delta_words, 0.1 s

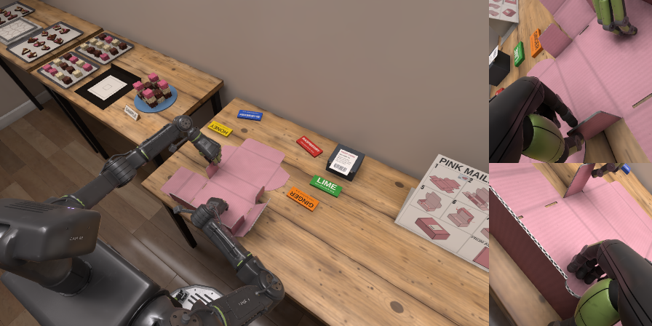R -201 1025 508, -7 100 -4, 22 5 97, 67, tips 15 2 124, 20 85 124, 3 83 123, -13 82 121, -28 84 109. L -211 972 737, 6 99 10, -84 -1 55, 1, tips 15 -34 123, 16 -57 124, 7 -43 74, -10 -40 65, -22 -39 59. Base. Camera 1842, -6 80 60, 100 8 0

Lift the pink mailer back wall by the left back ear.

R down 20 near 7 tipnear 4 open 2t500502500i501503501m500502502r500500500l500500500 L down 14 away 1 tipaway 0 open 6t499503501i499494501m500500501r500500501l500500501 B500500500
